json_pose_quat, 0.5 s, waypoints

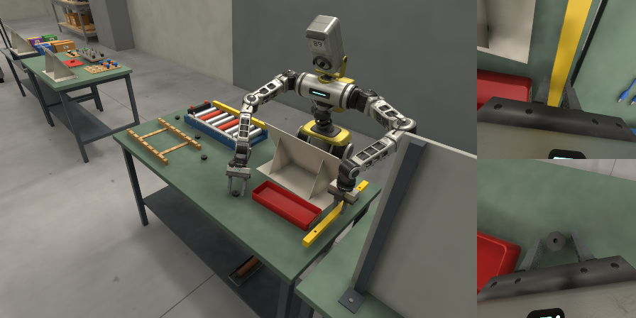R 673 -65 18, 50 27 -82, 47 -88 0, 56. L 505 361 63, 0 0 -100, 6 100 0, 24. Base. Camera 1450 648 937, -61 -55 -57, -67 75 0
{"right": {"position": [0.673, -0.065, 0.018], "rotation": [0.074, -0.926, -0.229, -0.290], "gripper": 0.056}, "left": {"position": [0.505, 0.361, 0.063], "rotation": [0.000, 0.028, 1.000, 0.001], "gripper": 0.024}, "base": [0.000, 0.000, 0.000]}

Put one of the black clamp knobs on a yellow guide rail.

{"right": {"position": [0.673, -0.065, 0.019], "rotation": [0.074, -0.926, -0.229, -0.291], "gripper": 0.022}, "left": {"position": [0.505, 0.362, 0.064], "gripper": 0.014}}
